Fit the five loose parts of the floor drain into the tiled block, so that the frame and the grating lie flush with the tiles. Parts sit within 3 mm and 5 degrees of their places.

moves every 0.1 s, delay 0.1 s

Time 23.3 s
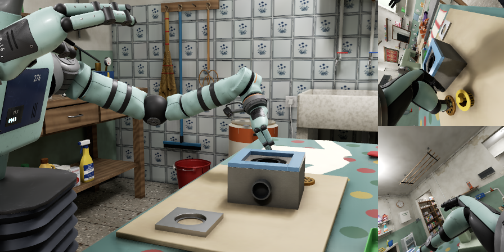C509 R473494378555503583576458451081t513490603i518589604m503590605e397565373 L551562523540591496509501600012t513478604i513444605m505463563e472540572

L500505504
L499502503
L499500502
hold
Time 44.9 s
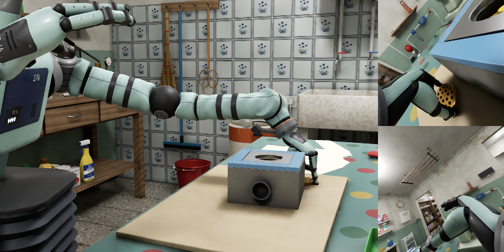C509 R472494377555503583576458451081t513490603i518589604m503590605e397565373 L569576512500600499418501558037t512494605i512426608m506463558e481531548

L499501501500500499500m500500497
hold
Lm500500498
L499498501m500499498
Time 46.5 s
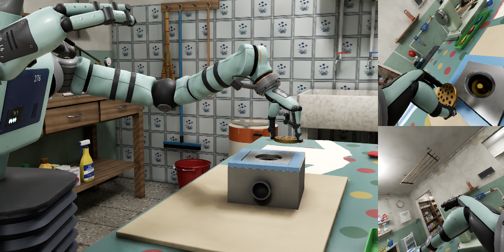C509 R473494378555503583576458451081t513490603i518589604m503590605e397565373 L552547496502600500418502558035t513492605i513427608m506462553e481528558

L473504477
L481504484
L488505491
L494504496
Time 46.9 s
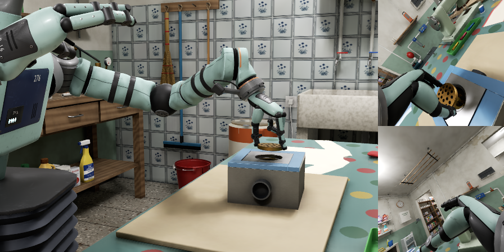C509 R473494377555503583576458451081t513490603i518589604m503590605e397565373 L543550488501600500418501558035t513492605i513427608m506462553e480531557

L497502499
L498501501
hold
L499498501
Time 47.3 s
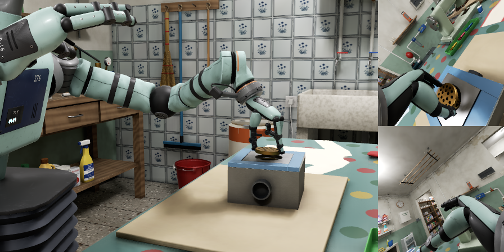C509 R473494377555503583576458451081t513490603i518589604m503590605e397565373 L543551488501600500418501558035t513492605i513427608m506462553e480532557

hold
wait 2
L499501500501500498500
L498503499502500496500
L498503499
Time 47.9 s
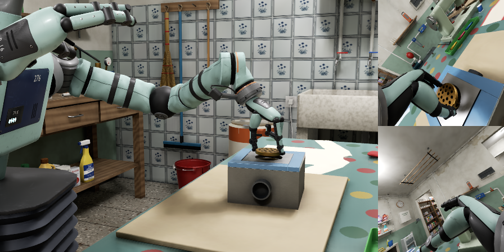C509 R473494377555503583576458451081t513490603i518589604m503590605e397565373 L543552488504600501418502558035t513492605i513427608m506462553e480532557

L499503500
hold
L499499502t500493499i500502499
hold
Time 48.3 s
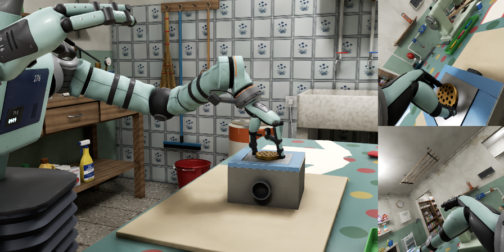C509 R473494377555503583576458451081t513490603i518589604m503590605e397565373 L543553487504600501418503558035t513492605i513427608m506462553e480533557

hold
Lt500495500i500499499
Lt500497500i500497499m500500501
L498497501t500496500i500499499m500501502
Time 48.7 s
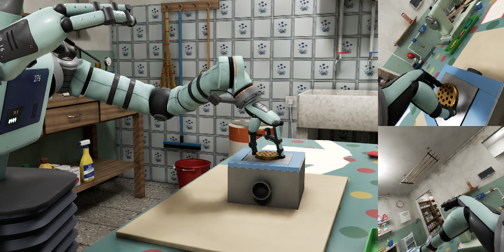C509 R473494377555503583576458451081t513490603i518589604m503590605e397565373 L543553488504600501418503558035t513492605i513427608m506462553e480533557

L497491501t501484498i501512499m500501503
L495486500502500499500t502472494i502526496m500500502
L491489498507500496500t500501500i500487497m500500508
L487494496511500493500t499504501i499482498
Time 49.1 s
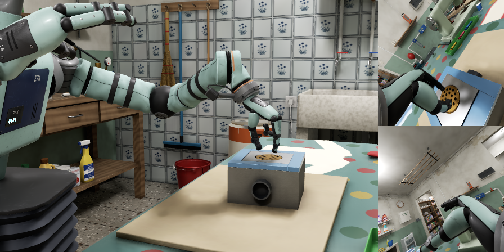C509 R473494378555503583576458451081t513490603i518589604m503590605e397565373 L541550487507600506419502558008t514473602i514442607m506463557e481531556

L485497496513500492500t499504503i499486499
L484498497512500493500t500491501i500505499
L487498498509500494500t500489500i500509499
L492499498507500496500t500495500i500510500
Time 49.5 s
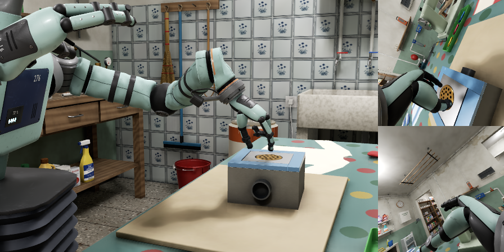C509 R473494377555503583576458451081t513490603i518589604m503590605e397565373 L535549486518596523419501558014t513474605i513431605m506463562e481530555

L495499499504500498500t500496500i500512500
Li500512500
Li500513500
Lt500493498i500508499
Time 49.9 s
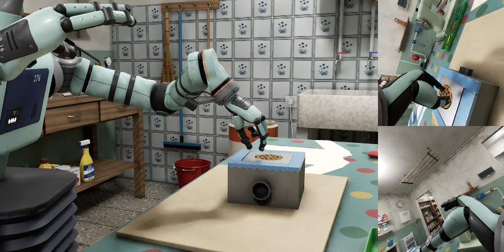C509 R473494377555503583576458451081t513490603i518589604m503590605e397565373 L534549485520594527419500558004t513470605i513445606m506463562e481529554

Lt502479492i503519493m500500498
Lt500501500i501504500m500501500
Lt500496498i501507498m500500499
L498499501501500500500t499507502i499496501m500500501
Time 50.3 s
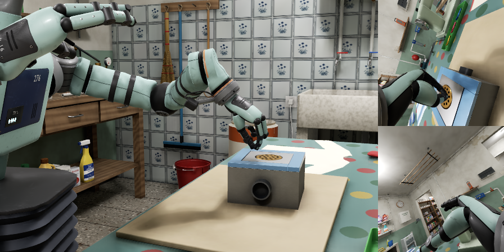C509 R473494377555503583576458451081t513490603i518589604m503590605e397565373 L534549485520594527419500558000t513464603i514454604m506463562e481529554

Li499498501
hold
Lt500503501
hold
hold
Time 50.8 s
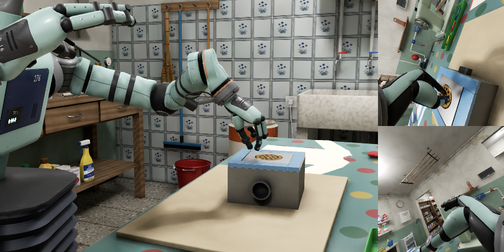C509 R473494377555503583576458451081t513490603i518589604m503590605e397565373 L534549485520594528419500558000t512469605i513452605m506463562e482529553

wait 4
L499503502500499499500
L499507502
L499507501
L500505501
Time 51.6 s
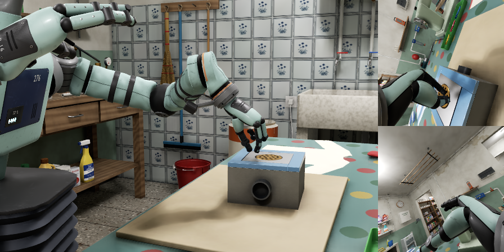C509 R473494377555503583576458451081t513490603i518589604m503590605e397565373 L534552486520594528418500557000t512469605i513452605m506463562e481531554

L500502501
L500500501
L500500502
L500498502
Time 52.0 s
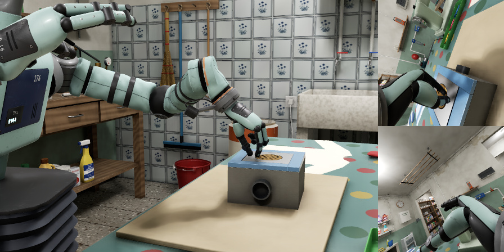C509 R473494377555503583576458451081t513490603i518589604m503590605e397565373 L535553486520594528418500557000t512469605i513452605m506463562e481531554

L500492501
L499487501
L498488501
L498490501
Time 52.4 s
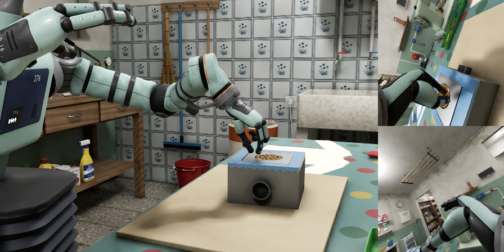C509 R473494377555503583576458451081t513490603i518589604m503590605e397565373 L535550486520594528418500558000t512469605i513452605m506463562e481529553

L498492501
L498495501
L499497501
hold
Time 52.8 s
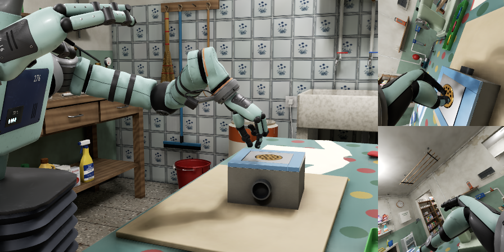C509 R473494377555503583576458451081t513490603i518589604m503590605e397565373 L534548486520594528418500558000t512469605i513452605m506463562e482529553

hold
L498488501t500503500i500498500
L496477502499500498500t500508500i499492500
L490469505496500492500t500513500i499487500
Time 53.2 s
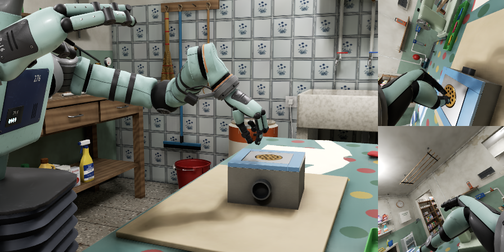C509 R473494377555503583576458451081t513490603i518589604m503590605e397565373 L534543486521594527418502557003t512472605i513449605m506463562e482526553

L484465508494500487500t500517500i499483500
L481463510493500484500t500518500i500482500
L482465510493500484500t500519500i500482500
L486472507494500488500t500519500i500482500
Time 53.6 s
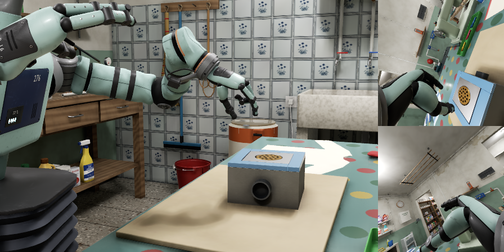C509 R472494378555503583576458451081t513490603i518589604m503590605e397565373 L527528489542589518422526556034t512492605i512428606m506463562e481525562

L490481504496500492500t500515499i500487499
L494490503498500496500
L498496502
hold
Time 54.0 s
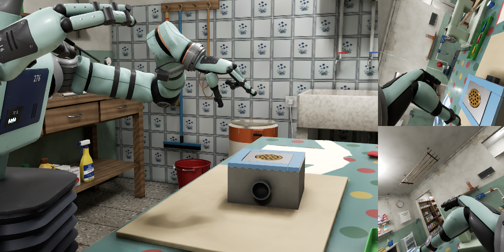C509 R473494377555503583576458451081t513490603i518589604m503590605e397565373 L525523490549586515424534555054t512507604i512418606m506463562e481524564

hold
hold
hold
hold
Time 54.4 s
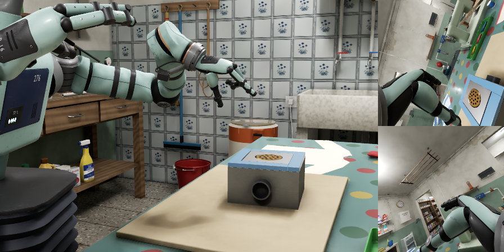C509 R473494377555503583576458451081t513490603i518589604m503590605e397565373 L525523490549586515424534555054t512507604i512418606m506463562e481524563

hold
hold
hold
hold
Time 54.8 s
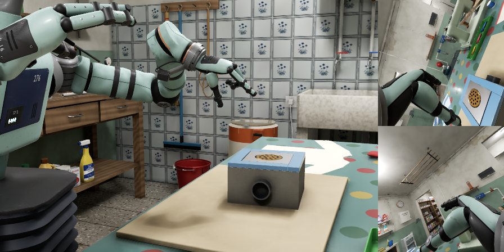C509 R473494377555503583576458451081t513490603i518589604m503590605e397565373 L525523490549586515424534555054t512507604i512418606m506463562e481524563

done
